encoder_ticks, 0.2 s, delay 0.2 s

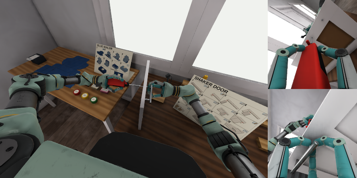R joints 43 16 -42 70 -77 78 -108, 528 62 269, -10 99 -1, 3 0 -100, 7, tips 0 -12 132, 10 6 132, -10 6 132. L joints 67 57 -100 74 -15 79 94, 509 222 271, 11 -99 -3, -86 -8 -50, 41, tips 0 25 145, 25 -16 145, -26 -17 145. Torso joints 471. Base. Head 16 48. Camera 102 24 725, 64 19 -75, 28 -96 0
2533,2232,1573,2841,1167,2930,823,7,0,-12,132,10,6,132,-10,6,132,2816,2695,910,2890,1883,2952,3117,41,0,25,145,25,-16,145,-26,-17,145,471,0,0,2048,2235,2596

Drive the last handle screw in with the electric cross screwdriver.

2532,2226,1571,2840,1165,2925,823,0,0,-1,124,-9,-3,117,11,-1,115,2816,2691,910,2897,1884,2944,3119,26,-1,15,141,-5,-6,131,7,-8,130,471,0,0,2048,2235,2596
